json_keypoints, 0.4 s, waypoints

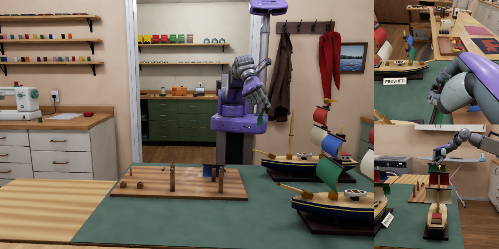R 716 247 283, 7 55 -83, 99 -11 2, 0, tips 15 36 121, 16 62 122, 7 32 70, -8 28 64, -17 31 56. Base. Camera 1688 287 406, -92 -33 -20, -34 94 0
{"arm": {"points": [706.8, 181.3, 383.1, 705.6, 248.4, 283.2, 725.5, 246.3, 283.5], "thumb": [15.1, 36.5, 121.5], "index": [15.7, 62.2, 122.2], "middle": [7.1, 32.1, 69.6], "ring": [-7.8, 28.3, 64.1], "little": [-17.0, 31.2, 56.4]}, "base": [0.0, 0.0, 0.000]}

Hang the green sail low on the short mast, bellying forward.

{"arm": {"points": [677.7, 275.3, 407.6, 649.3, 334.2, 306.4, 668.5, 339.8, 306.3], "thumb": [16.5, 50.3, 116.3], "index": [17.9, 47.7, 118.3], "middle": [7.0, 32.0, 69.4], "ring": [-7.9, 28.4, 62.7], "little": [-16.6, 31.2, 57.1]}}
